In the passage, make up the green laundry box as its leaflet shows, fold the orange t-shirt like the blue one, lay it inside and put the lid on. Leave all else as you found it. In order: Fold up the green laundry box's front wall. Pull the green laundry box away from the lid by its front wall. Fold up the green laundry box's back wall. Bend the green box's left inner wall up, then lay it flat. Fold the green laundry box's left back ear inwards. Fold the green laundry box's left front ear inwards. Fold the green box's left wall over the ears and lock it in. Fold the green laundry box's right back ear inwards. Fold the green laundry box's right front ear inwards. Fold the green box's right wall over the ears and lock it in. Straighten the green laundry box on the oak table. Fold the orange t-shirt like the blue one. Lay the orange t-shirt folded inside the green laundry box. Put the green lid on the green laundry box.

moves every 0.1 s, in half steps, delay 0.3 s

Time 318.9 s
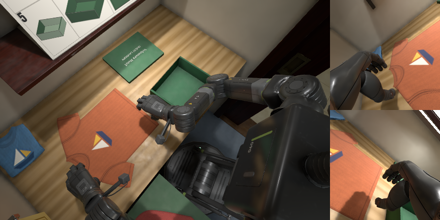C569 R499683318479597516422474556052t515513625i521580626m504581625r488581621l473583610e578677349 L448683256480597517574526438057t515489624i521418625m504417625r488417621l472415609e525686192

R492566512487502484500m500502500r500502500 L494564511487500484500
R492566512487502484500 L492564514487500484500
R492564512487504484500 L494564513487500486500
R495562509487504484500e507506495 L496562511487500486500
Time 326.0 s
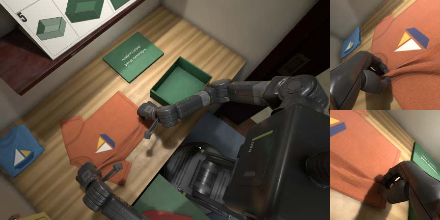C569 R496713321499600500421499561004t516541622i520560624m504560624r487559622l472561609e583682346 L446713259499600501577501436007t516461623i521440624m504439624r488441622l473439609e523686198

Rt503523488i500487495m500494497 Lt504473485i499516494m500508497
Rt504529483i499482493m500492497 Lt505468481i499519493m501509497
Rt505531481i499481492m501492497 Lt505466479i499520491m501510496r500501500
Rt505531480i499479491m501492497r500499500l500499500 Lt506466478i500521491l500501500
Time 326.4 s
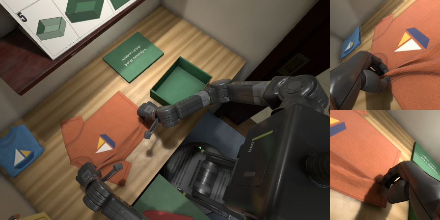C569 R497713321499600500421499561000t516544621i521559624m504559624r487558622l472560609e583682346 L446713259499600501577501436002t516457622i521441624m504440624r488442622l473440609e523686198

Rt506532479m501491496r500498500 Lt506465478i500522491m500511496r500502500l500502500
R500506502i500477490l500498500
L502506500t503464477i491520491m500512495r500502500
Rm500490496 Li489518492m501513495l500501500
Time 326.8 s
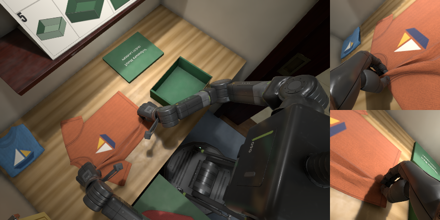C569 R497713320499600500421499561000t515546620i520560624m504557623r487557622l472559609e583682345 L446713259499600501577501436001t516456622i521440624m504441624r488443622l473441609e523686198

Rr500499500 Lr500502500l500502500
Ri494479491 L500508500t507469480i491517492
Rl500499500 Li493519491
Lm501515494
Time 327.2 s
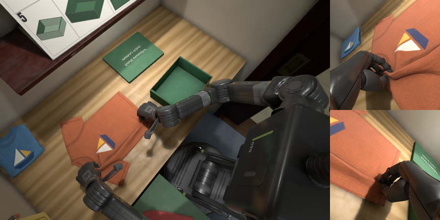C569 R497713321499600500421499561000t517549620i526558624m504557624r487556622l472557609e583682346 L446713259499600500577501436000t514451620i529445624m504439625r488445622l473443609e523686198

Rt505530480i495478490m501490495r500499500 Li495521490
Li500523489
Lt511470480
Rt507530480
